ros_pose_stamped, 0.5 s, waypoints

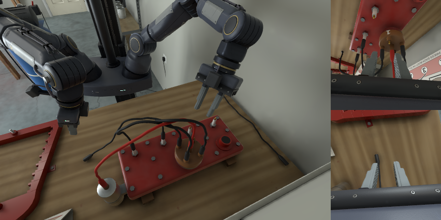R 535 -42 175, 1 -30 -95, -100 -4 0, 31. L 576 379 258, 32 -35 -88, 77 63 3, 34. Base. Camera 884 230 628, -65 7 -76, 11 99 -1
right_pose: {position: {x: 0.5347, y: -0.0420, z: 0.1750}, orientation: {x: 0.711, y: -0.686, z: 0.108, w: 0.107}}
right_gripper: {position: 0.0307}
left_pose: {position: {x: 0.5764, y: 0.3785, z: 0.2575}, orientation: {x: 0.418, y: 0.875, z: -0.092, w: 0.227}}
left_gripper: {position: 0.0336}
base: {forward: 0.0000, left: 0.0000, turn_left: 0.000}

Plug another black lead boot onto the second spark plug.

right_pose: {position: {x: 0.5709, y: -0.0435, z: 0.0798}, orientation: {x: 0.774, y: -0.609, z: 0.135, w: 0.105}}
right_gripper: {position: 0.0447}
left_pose: {position: {x: 0.5554, y: 0.4450, z: 0.2769}, orientation: {x: 0.626, y: 0.778, z: -0.017, w: 0.050}}
